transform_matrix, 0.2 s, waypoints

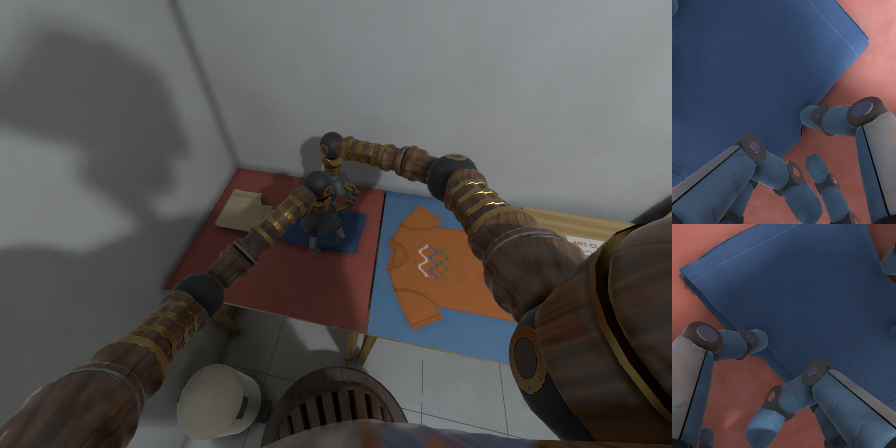R 770 -168 46, -17 4 -99, 22 98 0, 54, tips 0 -37 179, -26 0 113, 0 37 179, -141 0 160. L 648 -99 46, 0 0 -100, -58 -81 0, 55, tips 0 37 179, -26 0 113, 0 -37 179, -50 0 179. Base. Camera 110 -19 891, 57 -14 -81, -24 -97 0
right matrix: -0.962 0.216 -0.166 0.770 0.212 0.976 0.038 -0.168 0.170 0.002 -0.985 0.046; gripper: 0.054; thumb: 0.000 -0.037 0.179; index: -0.026 0.000 0.113; middle: 0.000 0.037 0.179; ring: -0.141 0.000 0.160
left matrix: 0.815 -0.580 -0.003 0.648 -0.580 -0.815 -0.001 -0.099 -0.002 0.002 -1.000 0.046; gripper: 0.055; thumb: 0.000 0.037 0.179; index: -0.026 0.000 0.113; middle: 0.000 -0.037 0.179; ring: -0.050 0.000 0.179
base: 0.000 0.000 0.000

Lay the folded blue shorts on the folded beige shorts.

right matrix: -0.962 0.215 -0.168 0.770 0.212 0.977 0.040 -0.168 0.173 0.002 -0.985 0.046; gripper: 0.055; thumb: 0.000 -0.036 0.178; index: -0.025 0.000 0.114; ring: -0.140 0.000 0.160
left matrix: 0.814 -0.580 -0.002 0.648 -0.580 -0.814 -0.001 -0.099 -0.001 0.002 -1.000 0.046; index: -0.026 0.000 0.114; middle: 0.000 -0.038 0.179
